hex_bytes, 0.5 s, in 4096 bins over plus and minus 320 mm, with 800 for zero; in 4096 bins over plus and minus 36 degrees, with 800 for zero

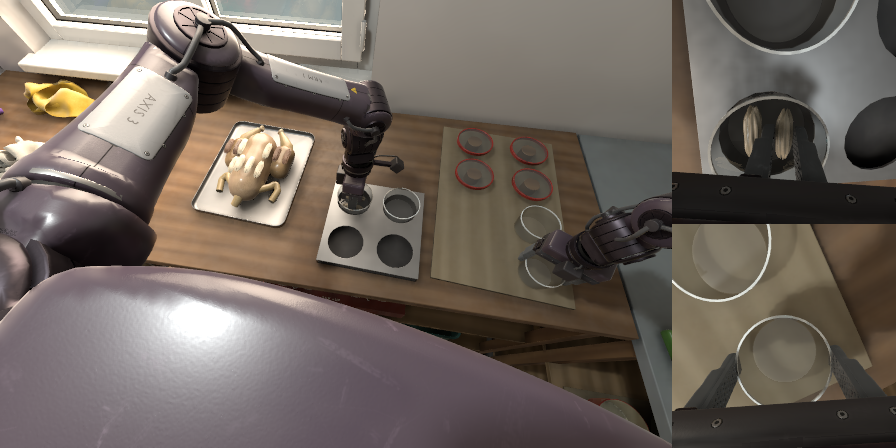R 465 614 212, 8 99 11, 81 0 -59, 86. L 42 638 394, -4 98 -17, -20 -17 -96, 18. Base. Camera 663, 0 88 47, 100 0 0

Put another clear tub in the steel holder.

7D374969D82C80470D45D7B582467480181B74BCF1800800800
